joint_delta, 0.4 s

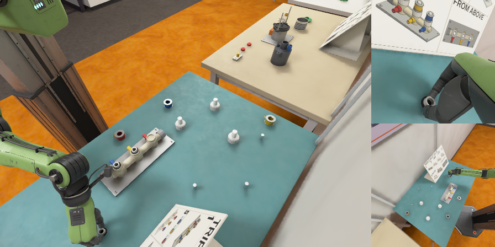R joints 1 34 91 -76 67, 450 -461 16, 0 0 -100, 45 -89 0, 5, tips 15 31 124, 16 59 125, 6 44 72, -10 41 64. Torso joints 814. Base. Camera 741 -488 641, -22 59 -77, 95 31 -4

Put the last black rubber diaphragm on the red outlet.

R493492591436473495t501505499i500495498m500500495r500500496 B500500500
